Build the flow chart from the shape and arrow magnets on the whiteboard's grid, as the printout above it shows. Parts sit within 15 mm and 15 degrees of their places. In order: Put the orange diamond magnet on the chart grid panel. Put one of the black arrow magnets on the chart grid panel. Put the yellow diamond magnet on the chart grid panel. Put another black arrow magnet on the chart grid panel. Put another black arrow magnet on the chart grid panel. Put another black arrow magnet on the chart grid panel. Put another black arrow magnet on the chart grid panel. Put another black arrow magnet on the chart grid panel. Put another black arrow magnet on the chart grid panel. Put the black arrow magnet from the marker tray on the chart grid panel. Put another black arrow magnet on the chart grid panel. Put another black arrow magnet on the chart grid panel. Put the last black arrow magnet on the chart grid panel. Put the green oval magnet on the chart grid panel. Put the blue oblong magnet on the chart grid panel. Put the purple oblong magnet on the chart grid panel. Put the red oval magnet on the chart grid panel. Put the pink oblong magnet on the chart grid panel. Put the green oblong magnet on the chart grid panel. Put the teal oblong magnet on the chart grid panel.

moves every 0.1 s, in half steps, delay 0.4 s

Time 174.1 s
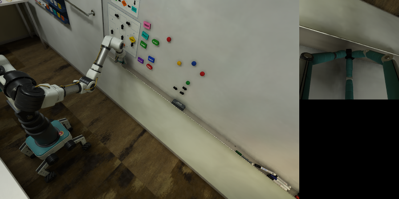C553 R484733518514590541433478571010t500488699i509507699m491506698e427718427

R469472475540520473500t500505498m501500500
R459462464555528464500t500505499e413626432
R452458460566532460500m500500501e394636415
R452454458570532459500e384628405
R457458461568530460500e389610402
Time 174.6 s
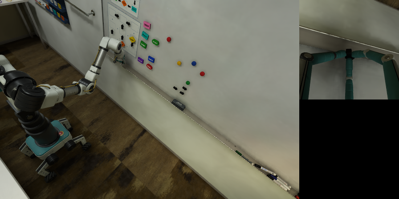C553 R483732517518587545434477571009t500487699i509507699m492505698e425722425

R460460466563526465500t500506498i496492498m502499499
R467468473552520471500i495492497m503498498
R475476482541514477500t500507498i494491497m504498498e447546430
R484486489526510485500e475528452
R489492496t500506498i495491497m500500501
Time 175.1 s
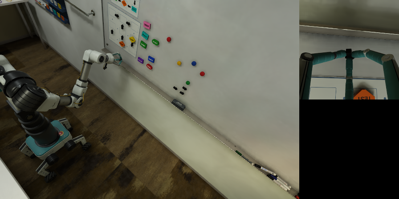C553 R477721511551550570441460571009t500487699i509507699m492505698e405747409

R496496499506502497500t500505498i496492497m498501501
hold
hold
Ri496493498
R498500502497494492500
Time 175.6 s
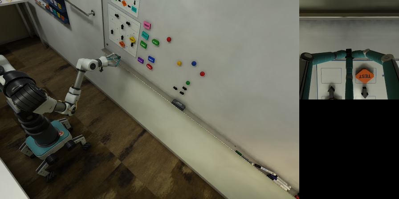C553 R474716508562526574442452566007t500488699i509507699m495504697e394756396

R505502503490486479500
R511506506481474461500
R520512511471460440500
R527514514465452425500
R529518515465448415500i496492498m501499500
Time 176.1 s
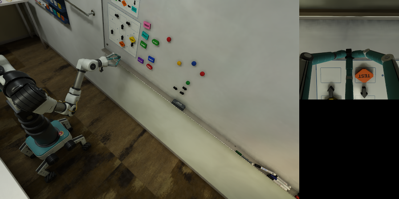C553 R474716508561525575440453565009t500487699i509507699m493505698e395757395

R531518515466448410500t500506498i495491497m502499499
R529520517470448408500t500507498i494491496m503498498
R531518517475450405500i493490496
R529520515479454402500
R529518513485456403500i494490497m500500501
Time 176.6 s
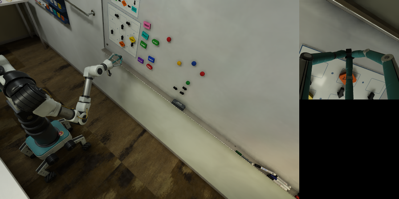C553 R478718512548516586413499549008t500487699i509507699m493504698e419756379

R527516514490462406500
R525514514494468420500
R519512513497474436500t500505499i495491497m499501500
R517506517498482456500t500504499i496493497m498501500
R518502521t500505499
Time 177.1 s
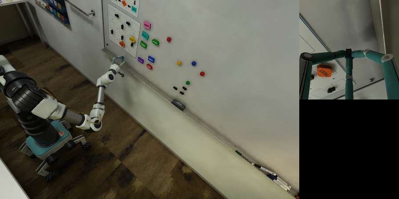C553 R482721516526505597424562517007t500488699i509506699m495503697e447743361

R519498525t500505499i497494498m498501501
R514498522499502496500i496494498m500500501
R509496517500508498500t500503499i498497499m500499500
R502498510500518500500t500500499i500499500m501500499
R499498504500530500500t500499500i501500500m500500499
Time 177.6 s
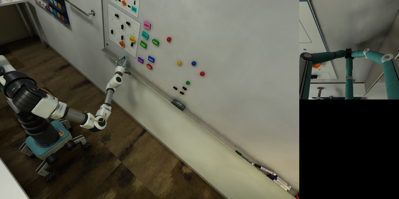C553 R486723520512500599450586506009t500487699i509506699m493504697e455735360

R498498500500542500500t500498500i501500500m499500500e408578542
R501498496500550500500t500497500i502500499m498501500
R504498489500556500500t500497500i503501500m498501501
R506498487500556500500t500492500i508504500m492504502
R504498487500550502500i508504500m491504502
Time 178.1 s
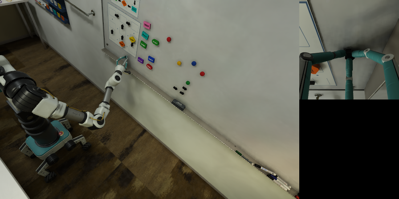C553 R488723522521500598452587511011t500486699i510508700m492505697e452738365

R505498491500536502500m493503502
R503498495500522502500m495502502
hold
hold
hold
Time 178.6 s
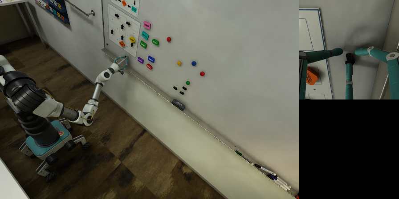C553 R490723519553500585458587526033t500477699i519511699m480512698e429753376

Rm500499501
Rm501499501
R505498505m502498501
R508498509
R508496511m503498501
R502490502m503498502
R461464452500504500500e490512467
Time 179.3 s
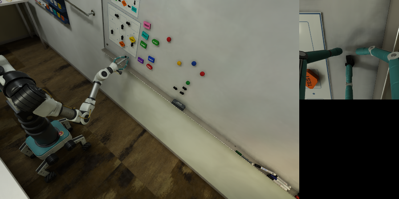C553 R490723519557500582459587529036t500477699i520512699m476514699e423755379

R412434393e484524418
R361408344m503497500e473532383
R391432373500482500500t500504500i497498500m505497499
R466488455500452500500
R540536534500428500500t500500501i501500500
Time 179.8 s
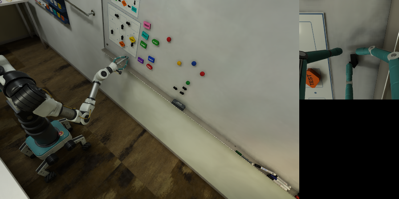C553 R489721516558500582459587529034t500477699i520512699m479512701e423755378

R579560569500420500500t500504499i495497499m506497498
R580552565500428500500t500502500i498499501m500501500
R572540550500442502500t500504499i496498499m503499498
R554526531500460502500t500499501i501500501m497502501
R533512515
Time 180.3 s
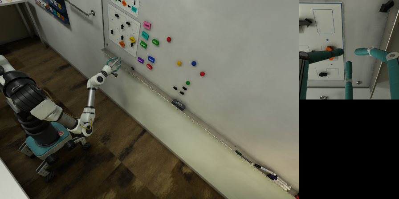C553 R476716504536500593454587518027t500479700i518511699m485508700e433753356

R513502504500490500500
Rm499500500
R498496500
hold
R498498498499502504500t500498500i502501500m498502500
